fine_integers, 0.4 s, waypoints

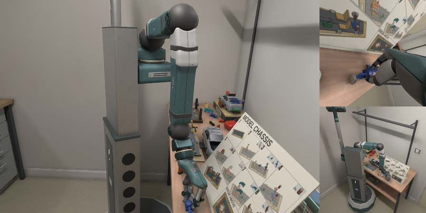R -3 -488 22, -27 -6 -96, 23 -97 0, 10, tips 15 29 124, 16 64 125, 7 44 71. Base. Camera -344 -955 539, 41 86 -32, 91 -42 3
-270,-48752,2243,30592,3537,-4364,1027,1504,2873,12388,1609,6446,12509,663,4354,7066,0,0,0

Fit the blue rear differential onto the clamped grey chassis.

-271,-48757,2443,30596,3515,-4395,0,1694,4614,11838,1823,4825,11948,666,4358,6618,-8,0,4
